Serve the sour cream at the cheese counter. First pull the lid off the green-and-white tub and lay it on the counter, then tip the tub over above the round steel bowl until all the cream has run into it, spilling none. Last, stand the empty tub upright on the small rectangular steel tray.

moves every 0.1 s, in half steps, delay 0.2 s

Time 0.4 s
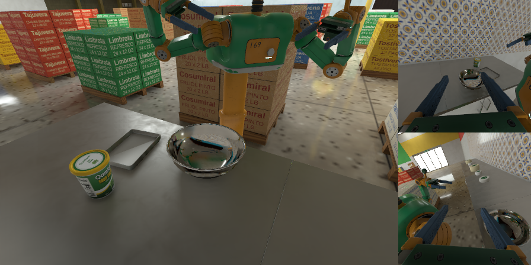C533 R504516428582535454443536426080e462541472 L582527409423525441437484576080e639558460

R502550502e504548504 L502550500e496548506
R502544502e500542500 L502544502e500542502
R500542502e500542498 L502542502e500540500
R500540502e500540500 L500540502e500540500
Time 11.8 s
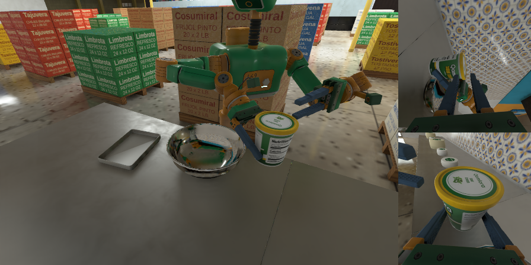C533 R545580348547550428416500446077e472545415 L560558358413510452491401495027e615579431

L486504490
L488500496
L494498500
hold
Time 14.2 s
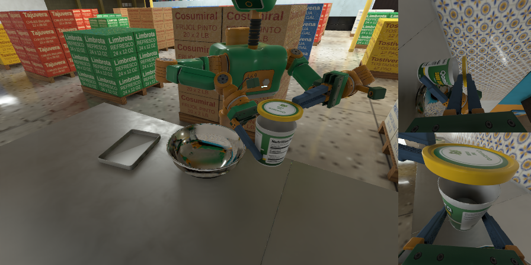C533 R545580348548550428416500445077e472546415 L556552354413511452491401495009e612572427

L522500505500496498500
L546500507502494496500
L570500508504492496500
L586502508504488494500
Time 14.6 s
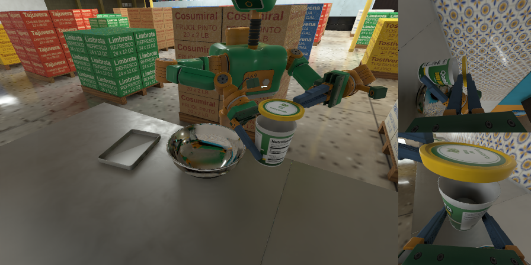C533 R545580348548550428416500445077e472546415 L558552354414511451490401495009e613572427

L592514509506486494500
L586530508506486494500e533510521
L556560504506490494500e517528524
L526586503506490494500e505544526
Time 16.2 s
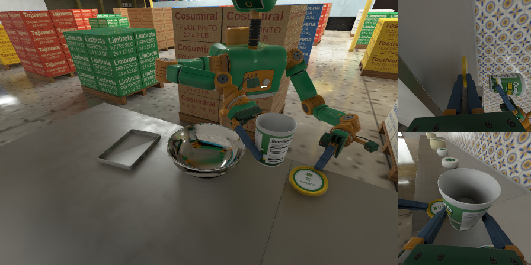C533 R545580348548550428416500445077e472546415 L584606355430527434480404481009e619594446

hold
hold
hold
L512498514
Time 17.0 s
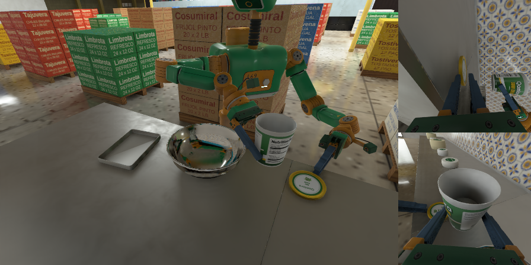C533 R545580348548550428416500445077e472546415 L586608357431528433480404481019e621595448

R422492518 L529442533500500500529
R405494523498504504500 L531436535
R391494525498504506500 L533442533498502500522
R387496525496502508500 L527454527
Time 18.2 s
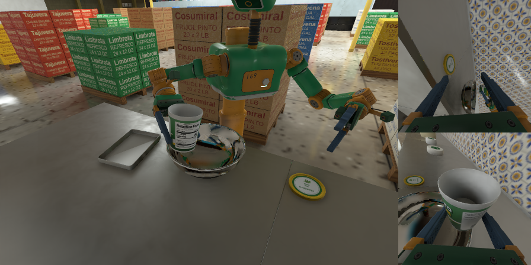C533 R487579361539549422417483447077e457565456 L598588369431527433480404481080e632592456

R496498502
hold
hold
R502498498496498506500
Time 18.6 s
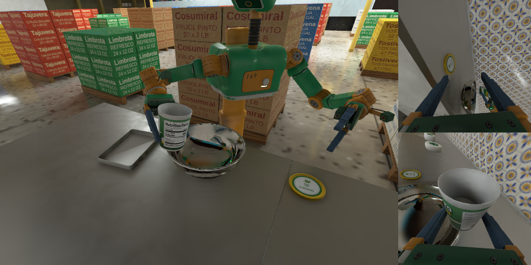C533 R481579362538549422418479447077e457566457 L599588369431527433480404481080e632592456

R504496492492496514500
R504494488487492522500
R504494486483490526500
R498494488483490528500
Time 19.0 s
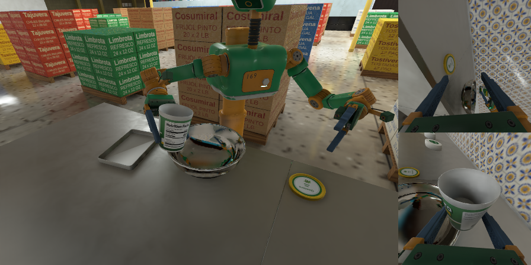C533 R482579361536549421420474447077e457565456 L598588369431527433480404481080e632592456

R492494490483492530500
R490496492483492530500e502508496
R494496492483490530500
R494496492483490530500
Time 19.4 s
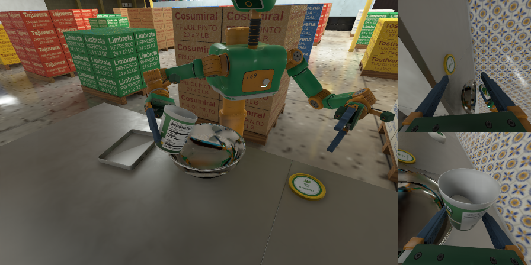C533 R481578357531546417432450446077e457564456 L599588369431527433480404481080e632592456

R496498494483490530500
R498496496483492528500
R498496498485492526500
R502496498485492526500
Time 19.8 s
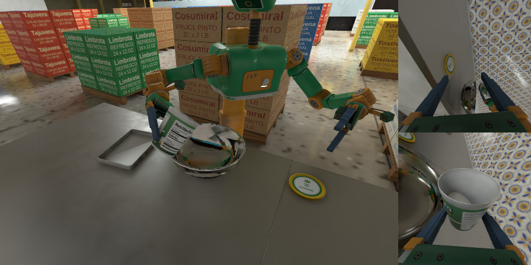C533 R479578355527542414450429450077e457565456 L598588369431527433480404481080e632592456

R504496498485492526500
R504496500485490524500
R506496502485490524500e502508504
R508496502485492526500
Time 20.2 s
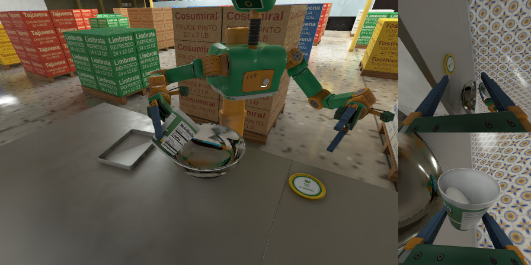C533 R479577353524537410469415457077e457566457 L598588369431527433480404481080e632592456

R508494504487492526500
R510494504487492524500
R512494504485492524500
R514492506485490526500
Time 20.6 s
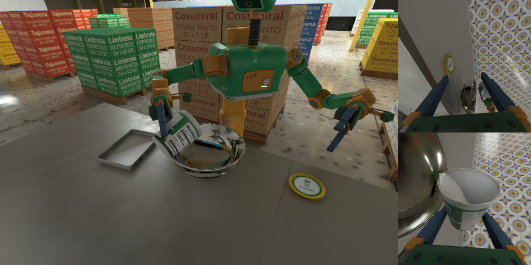C533 R480577353523532408490407465077e458567458 L598588369431527433480404481080e632592456

R514492508485490526500
R516492508485492524500
R518490507485492524500
R518488507487492526500
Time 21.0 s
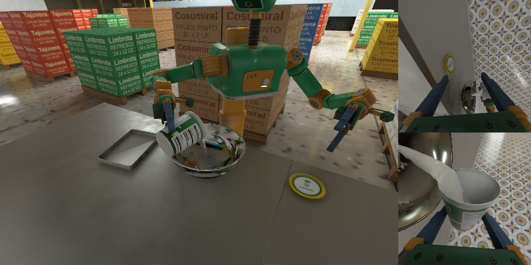C533 R482575354524525406511403477076e458567460 L599588369431527433480404481080e632592456

R518488509487490526500
R520488511485490526500
R522486513485492526500
R522482513485492526500
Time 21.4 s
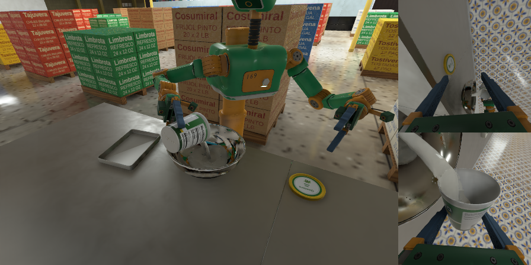C533 R486573355525520405531406488076e458567461 L599588369431527433480404481080e632592456

R524480515483490528500
R524480515483490528500
R524480515483490526500
R520484513487492522500
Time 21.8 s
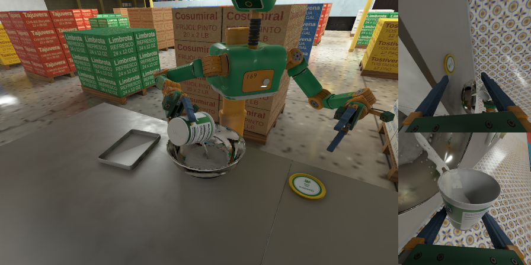C533 R491570357527514405551414502076e459568463 L599588369431527433480404481080e632592456

R514486512490494516500
hold
hold
R500500502500500500500
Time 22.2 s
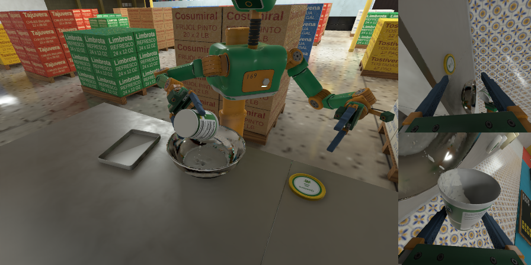C533 R495566360531509405565425514076e459567464 L599588369431527433480404481080e632592456

hold
hold
hold
hold
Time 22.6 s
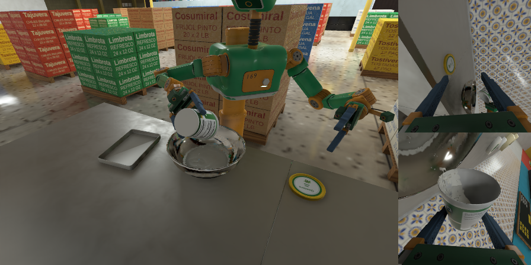C533 R495566360531509405565426514076e459567464 L599588369431527433480404481080e632592456

hold
R502498502
hold
hold
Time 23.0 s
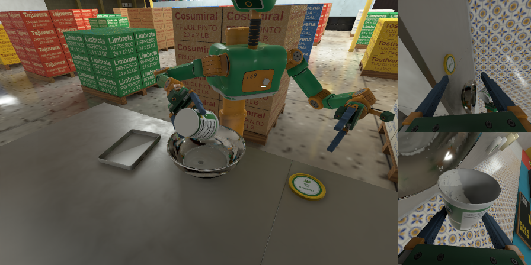C533 R495566360531509405565426514076e459567464 L599588369431527433480404481080e632592456

hold
hold
hold
hold
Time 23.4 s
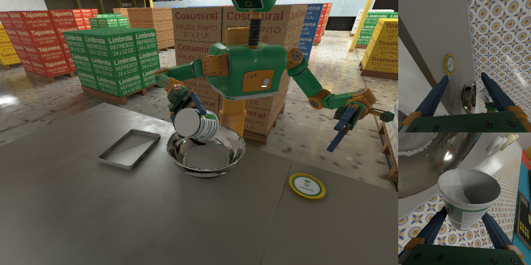C533 R495566360531509405565426514076e459567464 L599588369431527433480404481080e632592456

hold
hold
hold
hold
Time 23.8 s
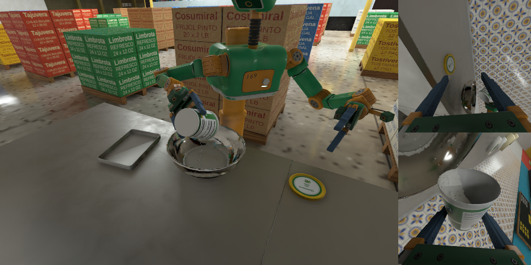C533 R495566360531509405565426514076e459567464 L599588369431527433480404481080e632592456

hold
hold
hold
hold
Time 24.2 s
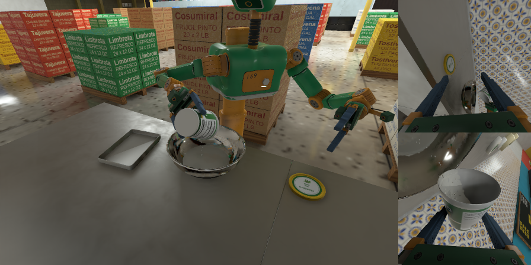C533 R495566360531509405565426514076e459567464 L599588369431527433480404481080e632592456

hold
hold
hold
hold
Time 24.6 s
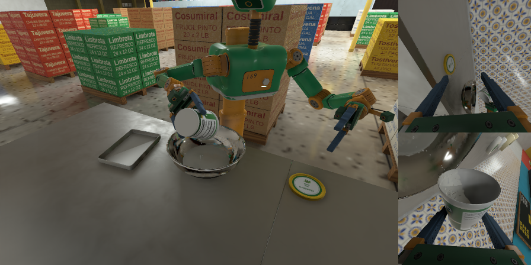C533 R495566360531509405565426514076e459567464 L599588369431527433480404481080e632592456

hold
hold
hold
hold
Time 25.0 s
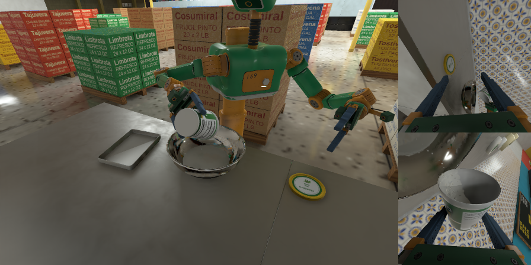C533 R495566360531509405565426514076e459567464 L599588369431527433480404481080e632592456

hold
hold
hold
hold
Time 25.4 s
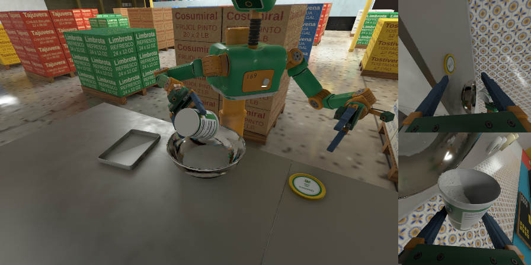C533 R495566360531509405565426514076e459567464 L599588369431527433480404481080e632592456

hold
hold
hold
hold
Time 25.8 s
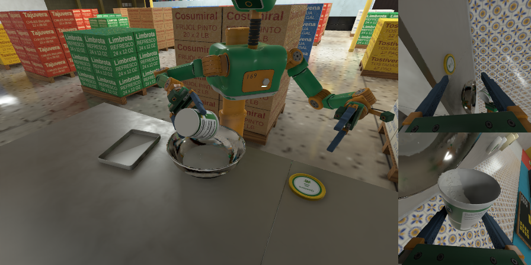C533 R495566360531509405565426514076e459567464 L599588369431527433480404481080e632592456

hold
hold
hold
hold
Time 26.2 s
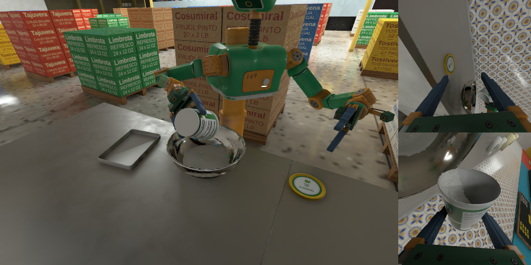C533 R495566360531509405565426514076e459567464 L599588369431527433480404481080e632592456

hold
hold
hold
hold
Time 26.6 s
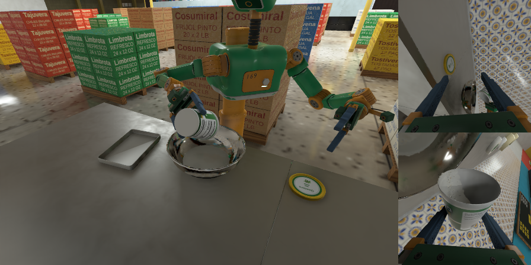C533 R495566360531509405565426514076e459567464 L599588369431527433480404481080e632592456

hold
hold
hold
hold
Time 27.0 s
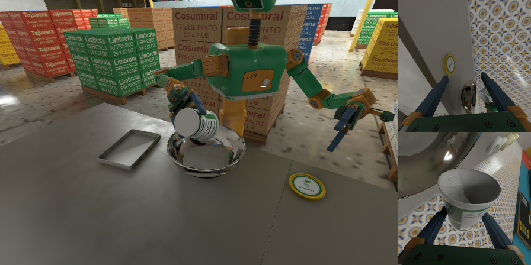C533 R495566360531509405565426514076e459567464 L599588369431527433480404481080e632592456

hold
hold
hold
R494504500504504492500
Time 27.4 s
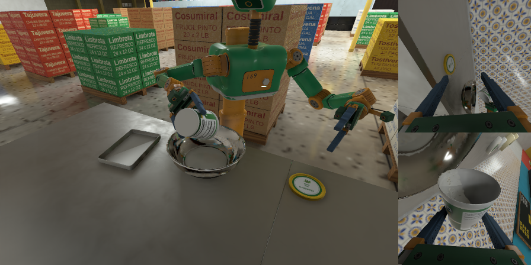C533 R495566360531509405565426514076e459567464 L599588369431527433480404481080e632592456

R486510494511506482500e502512494
R478516489517510470500e500508490
R470522487521512461500e500504488
R468524485523514457500e498502488
